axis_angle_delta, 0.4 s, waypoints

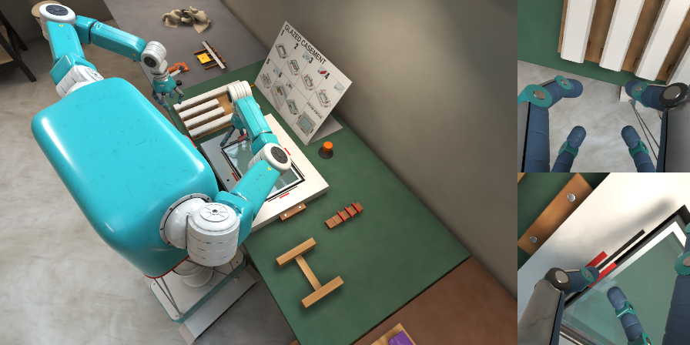R 422 87 63, 3 -3 -100, -17 -99 2, 16, tips 0 -15 124, 94 0 111, 0 14 123, -96 0 108. L 293 388 105, 1 -1 -100, 75 -66 1, 58, tips 0 36 123, 35 0 123, 0 -36 123, -35 0 123. Base. Camera -37 -491 967, 36 39 -85, 74 -67 1

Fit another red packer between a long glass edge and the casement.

right position: 0.7 -2.8 2.6; rotation: 0.17 -0.70 0.70 16.2; gripper: 1.5; thumb: 0.0 0.1 -0.1; index: 0.3 0.0 -0.3; middle: 0.0 0.0 0.0; ring: 0.1 0.0 0.0
left position: 0.0 0.0 0.0; gripper: 5.8; thumb: 0.0 0.0 0.1; index: 0.0 0.0 0.0; middle: 0.0 0.0 0.0; ring: 0.0 0.0 0.0
base: 0.0 0.0 0.0
